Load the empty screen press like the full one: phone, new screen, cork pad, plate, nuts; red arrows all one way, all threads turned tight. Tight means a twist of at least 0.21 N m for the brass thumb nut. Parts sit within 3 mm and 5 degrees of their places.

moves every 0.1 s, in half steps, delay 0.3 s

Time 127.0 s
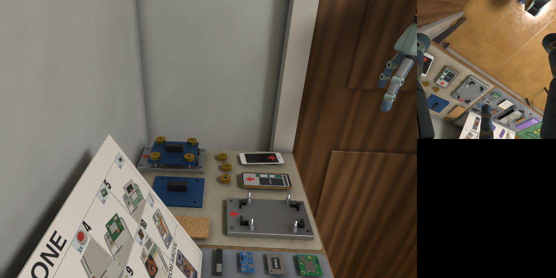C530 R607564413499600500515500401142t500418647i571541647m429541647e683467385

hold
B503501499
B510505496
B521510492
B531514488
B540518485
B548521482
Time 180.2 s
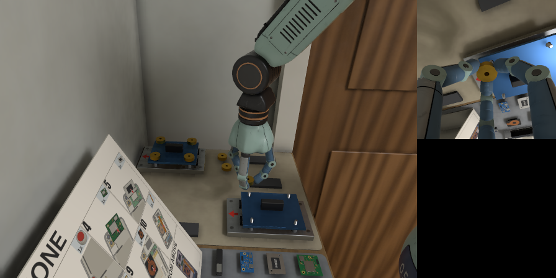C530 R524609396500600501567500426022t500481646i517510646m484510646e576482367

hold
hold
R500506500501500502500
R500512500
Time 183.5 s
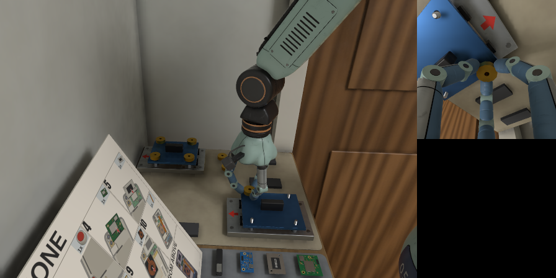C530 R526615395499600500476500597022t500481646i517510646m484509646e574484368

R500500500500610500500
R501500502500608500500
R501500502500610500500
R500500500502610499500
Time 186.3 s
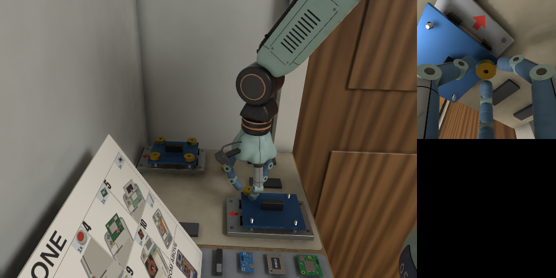C530 R526614395499600500474500597033t500475647i521512646m478512647e575484368

R500500500499386498500
R500500500499388498500
R500500500500388500500
R500500500500388500500
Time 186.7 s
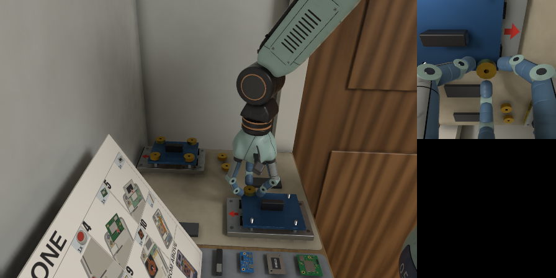C530 R526614395499600501410499543033t500475647i521512646m478512647e575484368

R500500500500386500500
R500500500500386500500
R500500500500384500500
R500500500499388498500
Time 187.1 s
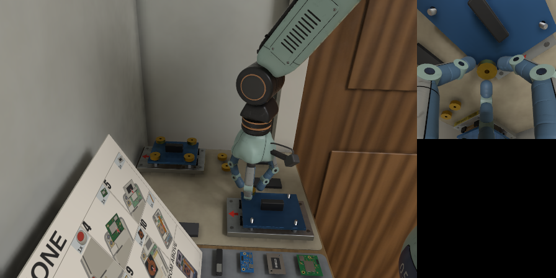C530 R526614395499600501408500460033t500475647i521512646m478512647e575484368

R500500500499388498500
R500502500500386500500
R500502500500388500500
R500502500500386500500
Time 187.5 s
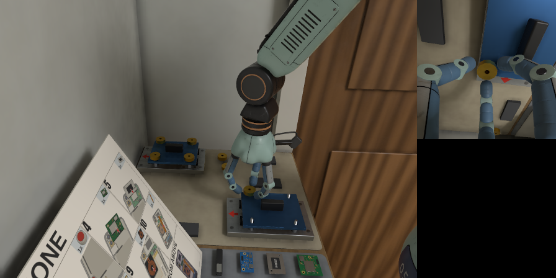C530 R526614395500600500471500404033t500475647i521512646m478512647e575484368

R500502500498394501500
R500502500500436500500
R500500500500478500500
hold
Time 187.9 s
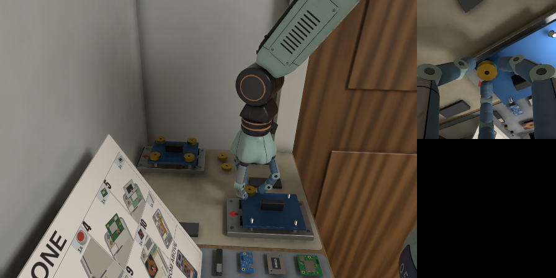C530 R525614395500600501554501416033t500475647i521512646m478512647e574484368

R500500500
Rt500505500i497498501m505497500
hold
R500500500500502500500t500505500i496498500m505497500
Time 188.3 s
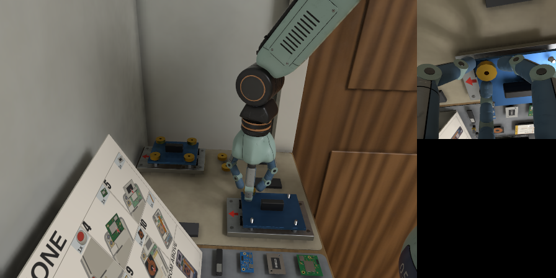C530 R526614395500600500576501435033t500475647i521512646m478512647e574484368

R500500500500508500500t500505500i495497500m501500500
R502500499500514500500t500500499i495497499
R502500499500526500500t500503498i495498498m506496497
R500500500499542498500t500508496i491496495m511493494
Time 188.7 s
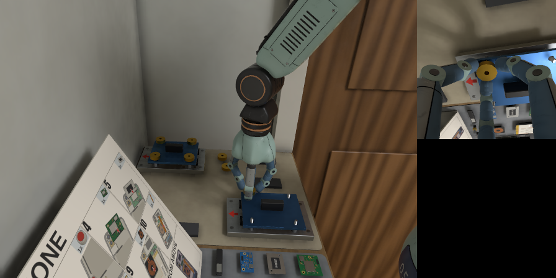C530 R525614395500600500575501434026t500480647i519511647m482510647e574484368

R500500500499566498500t500509496i491496495m512492494
R500500500500588500500
R500500500502602499500t500508497i491496496m510492495
R500500500502612499500t500509497i489495495m511491495
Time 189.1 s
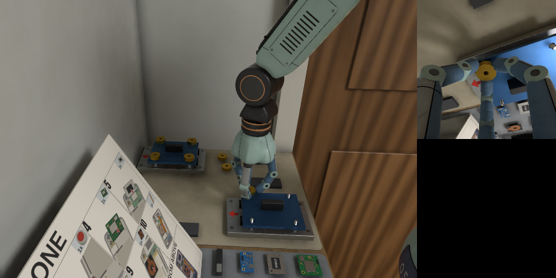C530 R526614395500600500555500417023t500481646i517509646m483510647e574484368

R500500500502616499500t500510496i488494494m512490493
R501500502500616500500t500511495i487494493m513489492
R500500500500616500500
R500500500502616499500m513489493
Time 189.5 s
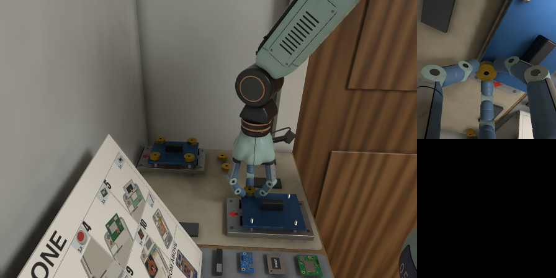C530 R526614395500600500478500402022t500481646i517509646m484510647e574484368

R500500500502618499500
R500500500500616500500
R501500502500618500500
R501500502500616500500
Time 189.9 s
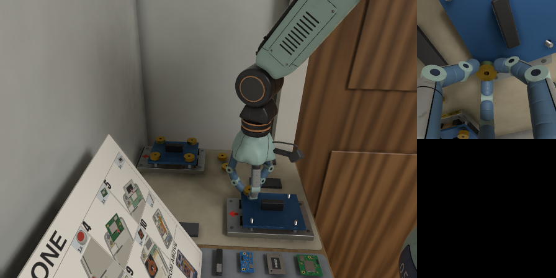C530 R526615395500600500411500454022t500481646i517509646m484510646e574484368

R500500500502616499500
R500500500502616499500
R500500500500616500500
R501500502500616500500
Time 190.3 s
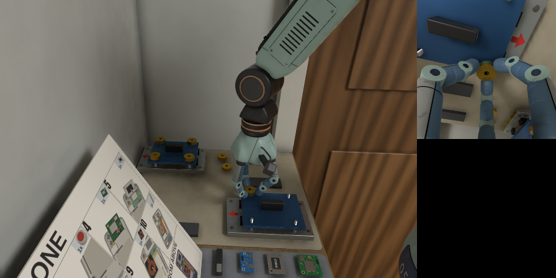C530 R526615395500600500408500540022t500481646i517509646m484510646e574484368

R501500502502616499500i486495494m512488493
R502500499502618499500
R502500499500618500500
R502500499500616500500
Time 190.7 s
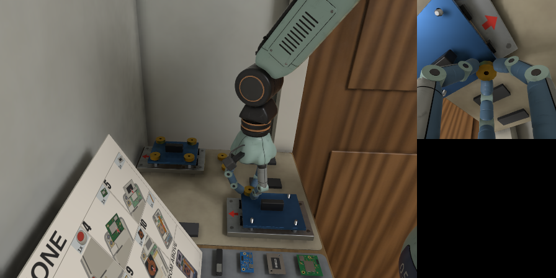C530 R526615395500600500473500596022t500481646i517509646m484510646e574484369

R500500500502618499500
R500500500502616499500
R502500499502616499500
R502500499502618499500
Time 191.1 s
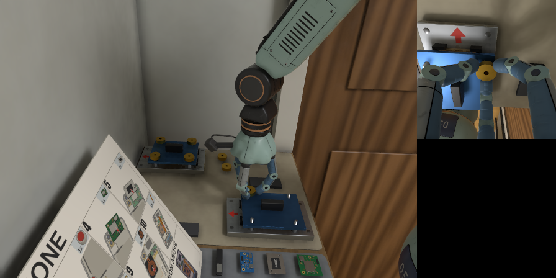C530 R526615395500600500558500581022t500481646i516509646m483509647e574484369

R500500500502616499500
R500500500502608499500
R500500500500568500500
R500500500500524500500i488494494
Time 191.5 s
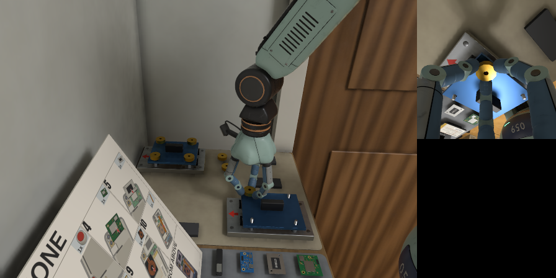C530 R526615395500600500600500507022t500481646i516509646m483509647e574484368

hold
hold
R500500500500494500500t500509497i491495496m510492495
R500500500500486500500t500503499i497498499m503497499
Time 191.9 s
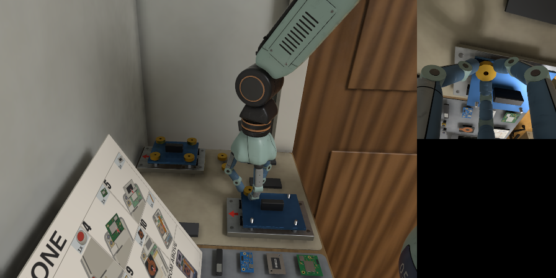C530 R526615395500600500594500466022t500481646i516509646m483509647e574484369

R500498500500466500500t500499500i501501500m499501500
R500498500500442500500t500497500i503501500m498502500
R500496500500416500500t500496499i504502499m497502499
R500496500498396501500i503501500
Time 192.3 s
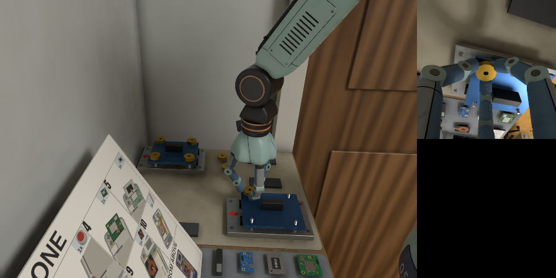C530 R526615395500600500597500475024t500480647i516510646m482509647e574484368

R500498500498388501500m497502500
R500500500498386501500t500499500m498502500
R500500500500386500500i501501500m499501500
R500500500500388500500m500501500
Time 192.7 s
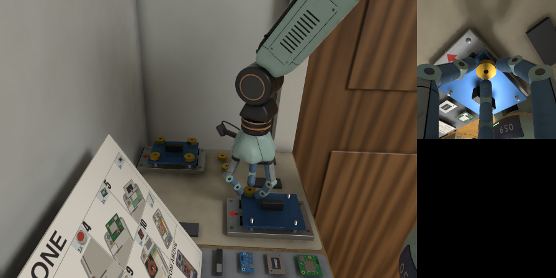C530 R526614395500600500592500540031t500476646i520512646m479511647e574484368

R500500500498386501500
R500500500498386501500t500500501i501500500
R500500500498386501500
R500500500500388500500
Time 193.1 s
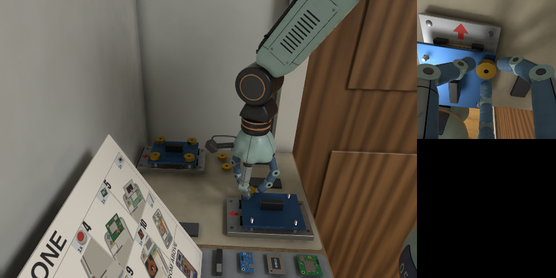C530 R526614395500600500529500596033t500475646i521512646m478512647e574484368

R500500500500388500500
R500500500498386501500
R500500500498384501500
R500500500500386500500
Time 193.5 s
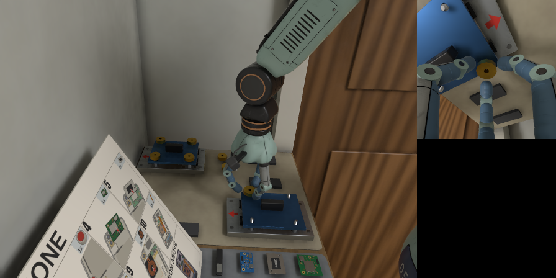C530 R526614395500600500446500584034t500475647i522512646m478513647e574484368

R500500500500386500500
R500500500500388500500
R500500500500388500500
R500500500500388500500
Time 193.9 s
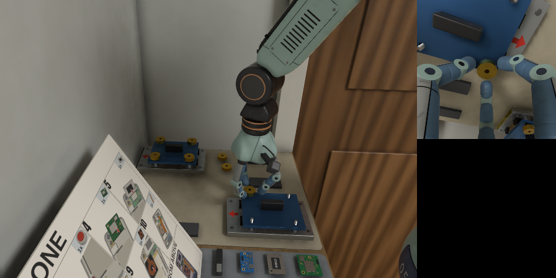C530 R526614395500600500401500512034t500475647i522512646m478513647e575484368

R500500500498386501500
R500500500497386499500
R500500500500386500500
R500502500500386500500
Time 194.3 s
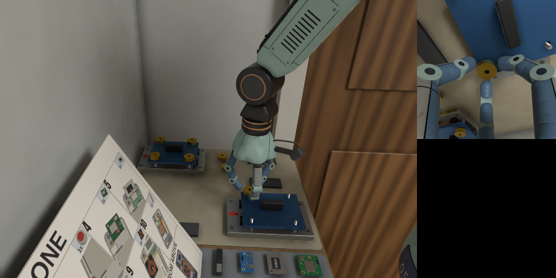C530 R526614395500600500426500433034t500475647i522512646m478513647e575484368

R500502500500386500500
R500502500500386500500
R500504500498386501500
R500504500498396501500
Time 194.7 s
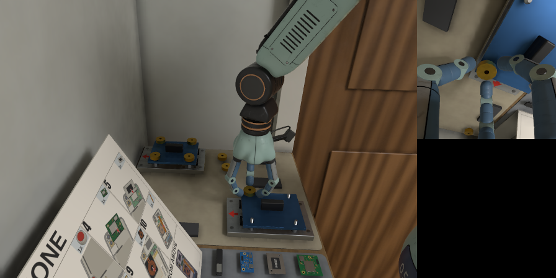C530 R526614395500600500503500400034t500475647i522512646m478513647e574484368

R500502500500434500500
hold
hold
hold
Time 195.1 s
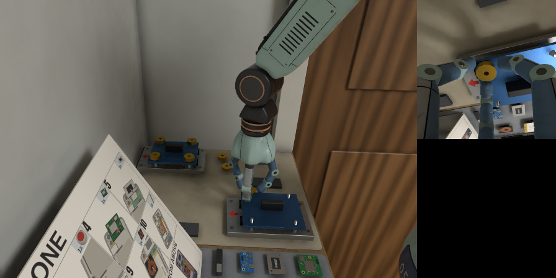C530 R526615395500600500573500432034t500475647i522512646m478513647e574484369

Rt500506500i496498500m505497500
R500500500500502500500
R500500500500508500500t500506500i496498500m505497500
R500500500500514500500t500501499i496498500m505497499
R502500499500526500500t500500499i496498500m501500499
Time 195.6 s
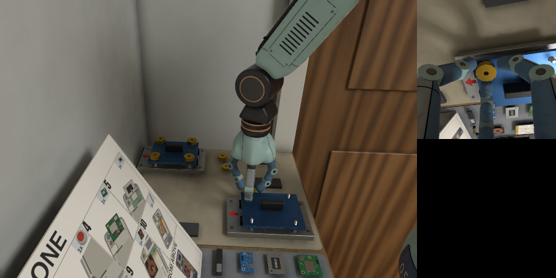C530 R526615395500600500576500435029t500479647i520511646m480511647e574484368

R502500499500542500500t500505498i497499499m504498498
R500500500500566500500t500510497i493496496m508494496
R500500500500588500500t500513495i490494494m512491494
R500500500500604500500
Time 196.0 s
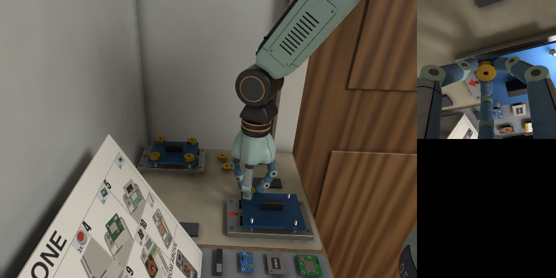C530 R526615395500600500564500423025t500479647i517510647m482511647e574484368

R500500500502612499500t500512495i488494494m513490493
R500500500502616499500i488493494
R500498500500616500500
R500498500500618500500
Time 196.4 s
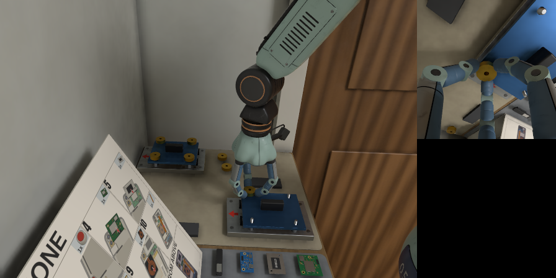C530 R526615395500600500501500400022t500481647i517509646m484511646e574484369

R500500500500616500500
R500500500500614500500
R500498500500618500500
R500498500499616498500m512489493
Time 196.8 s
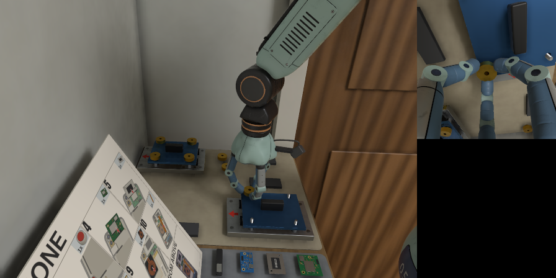C530 R526615395500600500423500436022t500481647i517509646m484511646e574484368

R501500502499616498500
R501500502502618499500
R500498500502616499500
R500498500500616500500i487494493m511489493
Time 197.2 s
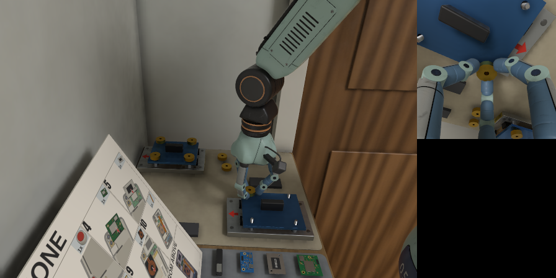C530 R526615395500600499405500530022t500481647i517509646m484510646e574484369

R501500502500616500500
R502498499502616499500
R502498499502616499500
R501498502500616500500
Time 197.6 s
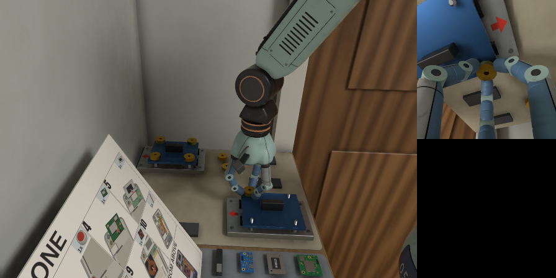C530 R526615395500600499453500588022t500481647i517509646m484510646e574484369

R500498500500616500500
R502498499502614499500
R502498499502614499500
R500498500502616499500
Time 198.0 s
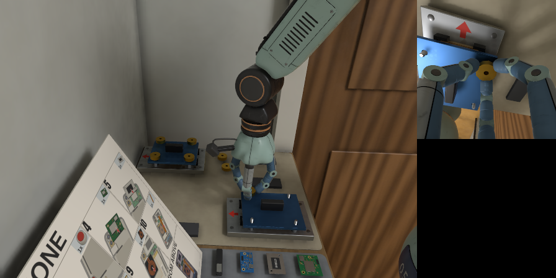C530 R526615395500600499539501592022t500481647i516509646m484510646e574484369

R500498500502616499500
R500498500500616500500m511489493
R500498500500610500500
R500498500500568500500
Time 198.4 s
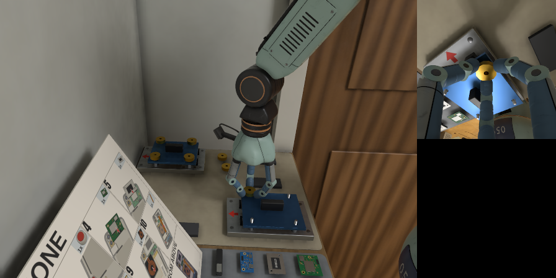C530 R526615395500600500596500529022t500481647i516509646m484510646e574484368

hold
hold
R500498500
hold
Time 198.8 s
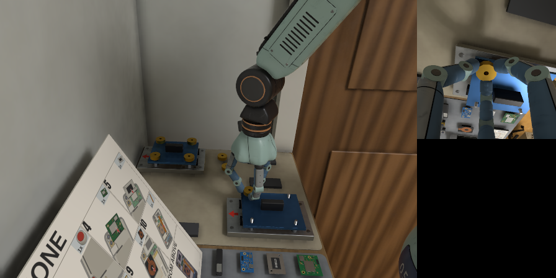C530 R526615395499600500594501467022t500481647i516509646m483509646e574484369

hold
hold
R500496500t500513494i489492494
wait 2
R500496500500496500500t500510496i491494496m509492495
R500496500500486500500t500503499i497498499m503497499
R500494500500464500500t500499500i501500500m499501500
R500494500500442500500t500497500i503501500m498502500
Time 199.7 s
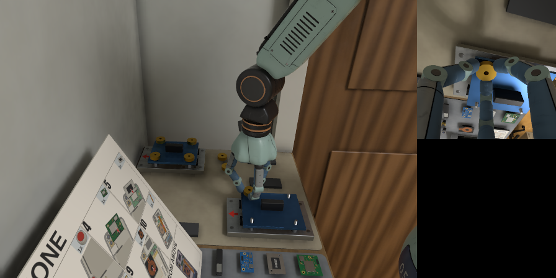C530 R526615395499600500594501467022t500481647i516509646m483509646e574484369

R502494499500416500500t500495499i504502499m497503499
R502496499500398500500
R500498500500388500500t500497500i502501500m498501500
R500500500500386500500
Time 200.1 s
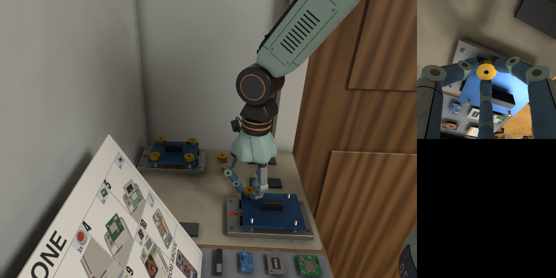C530 R526614395499600500600501493026t500479647i518511646m481510647e574484368

R500500500500386500500
R500500500498388501500i501500501
R500500500498386501500
R500500500500386500500
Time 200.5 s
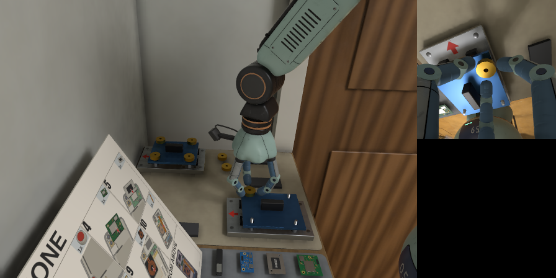C530 R526613395500600500573500568033t500475647i521512646m479512647e575484368

R500500500500386500500
R500500500498386501500
R500500500498386501500
R500500500500386500500
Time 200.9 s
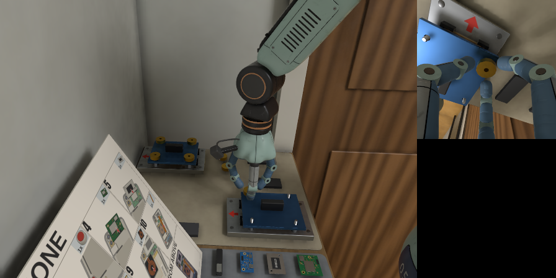C530 R526613395500600500496500600034t500475647i522512647m478512647e575483368

R500500500500388500500
R500500500500388500500
R500500500500388500500
R500500500500388500500
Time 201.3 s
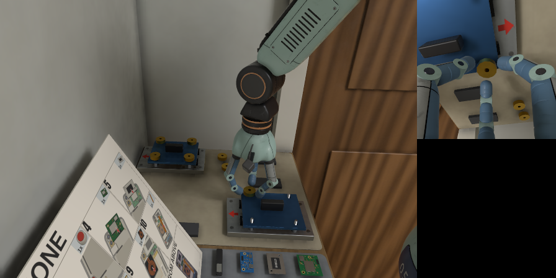C530 R526613395500600500421500561034t500475647i522512647m478512647e575484368

R500500500498386501500
R500500500498386501500
R500500500500386500500
R500500500500388500500
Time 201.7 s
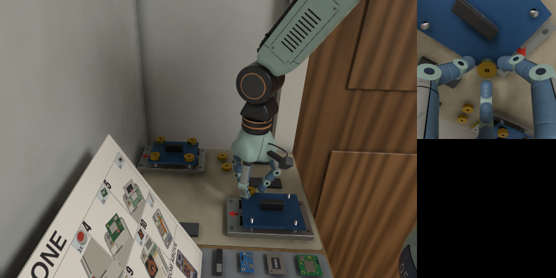C530 R526613395500600500402500480034t500475647i522512647m478512647e575484368

R500500500500388500500
R500500500500386500500
R500502500500386500500
R500504500498386501500
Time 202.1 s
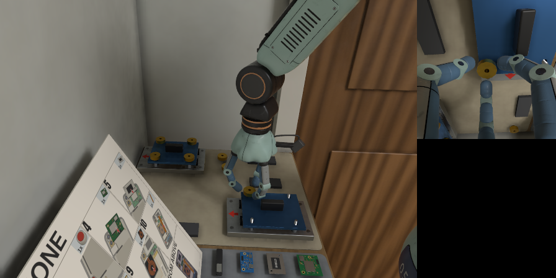C530 R526613395500600500451500413034t500475647i522512647m478512647e575484368

R500504500498386501500
R500504500500394500500
R502504499500434500500
hold
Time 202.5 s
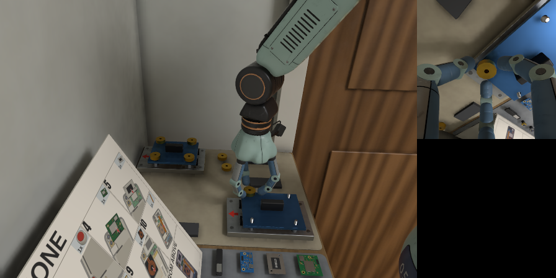C530 R526614395500600500534500406034t500475647i522512647m478512647e574484368

R500500500
R498498501501500502500
hold
R500500500
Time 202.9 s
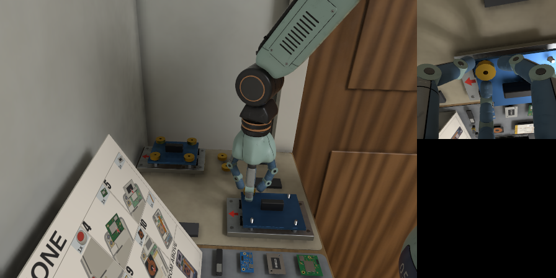C530 R526614395500600500576500435034t500475647i522512647m478512647e574484368

hold
hold
R500502500
hold
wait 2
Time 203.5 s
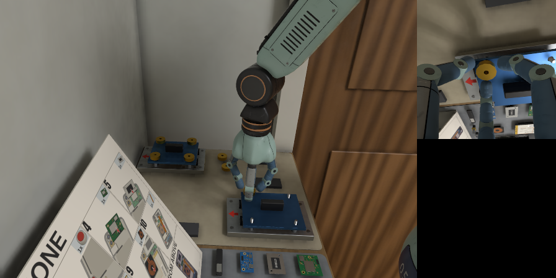C530 R526614395499600500576500435034t500475647i522512647m478512647e574484368

Rt500506500i495498500m505498500
R500500500499502498500
R500500500499508498500t500506500i495497500m505497500
R500500500500514500500i495497500m502499500
R500500500500528500500t500502499i498499499m502499499
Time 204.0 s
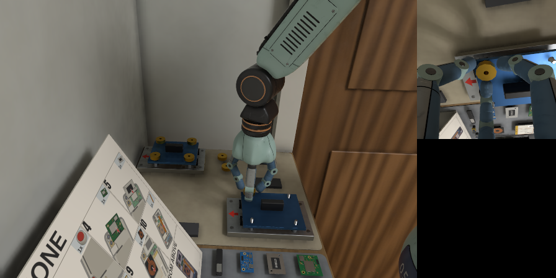C530 R526615395500600500576500435029t500478647i520511647m480511647e574484368

R500500500500544500500t500506497i493497496m507496496
R500502500502566499500t500510495i489495494m511493494
R500500500502586499500t500509496
R500500500500602500500m510492495
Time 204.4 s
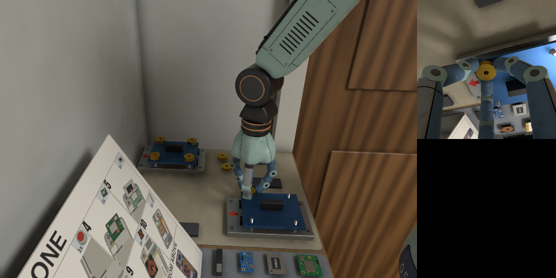C530 R526615395500600500564500423024t500480647i517509647m482511647e574484368

R500500500500612500500t500510496i488494494m511491494
R500500500502616499500i486494493m512490493
R500500500502616499500t500511495m513490493
R500500500500616500500
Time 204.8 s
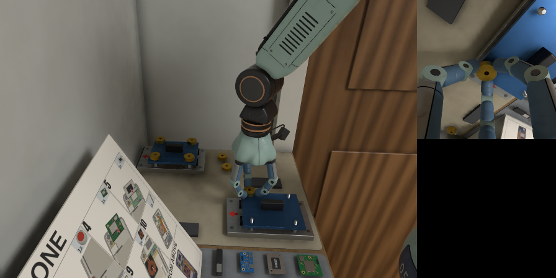C530 R526615395500600500501500400022t500481646i517509646m483511646e574484369

R500500500500616500500i486494493
R500500500501618497500
R500500500501616497500
R501500502502618499500
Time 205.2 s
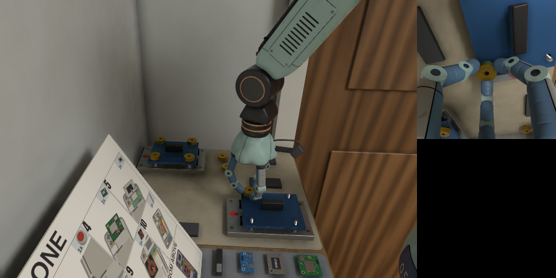C530 R526615395500600500423500436022t500482646i516509646m484510646e574484369

R501500502502616499500
R501500502500616500500
R501500502500616500500
R501500502502616499500
